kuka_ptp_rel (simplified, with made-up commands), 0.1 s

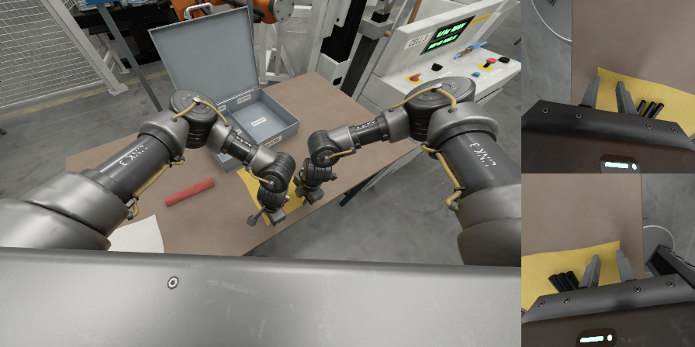R joints 85 17 -125 109 -57 -15 56, 418 -154 834, 0 0 -100, -85 -53 0, 30. L joints 79 -10 -118 102 -67 -16 144, 338 -25 835, 0 0 -100, 84 54 0, 30. Torso joints 811. Base. Head 2 58. Camera 119 2 1492, 53 2 -85, 4 -100 0

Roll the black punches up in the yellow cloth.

R: PTP_REL {A1 -0.14, A2 -0.02, A3 -0.03, A4 -0.17, A5 0.07, A6 -0.05, A7 -0.14}
L: PTP_REL {A1 -0.14, A2 0.00, A3 -0.08, A4 -0.18, A5 0.08, A6 -0.07, A7 -0.16}
